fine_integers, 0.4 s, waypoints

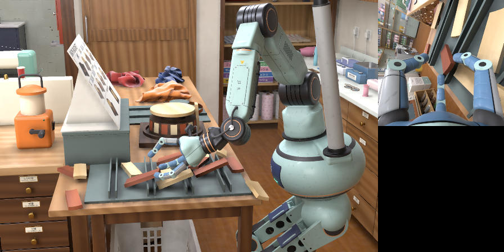R 456 346 79, 88 -14 -45, -44 9 -89, 56, tips 0 -36 146, 31 18 147, -31 18 147. Base. Camera 413 1728 633, -3 -95 -30, -100 3 0
45558,34630,7941,-14224,16946,-10309,5623,0,-3591,14644,3150,1804,14653,-3137,1794,14684,0,0,0

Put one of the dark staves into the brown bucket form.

45577,34629,7387,-14228,16943,-10311,5656,0,-3601,14641,3136,1817,14609,-3132,1778,14690,0,-20,0
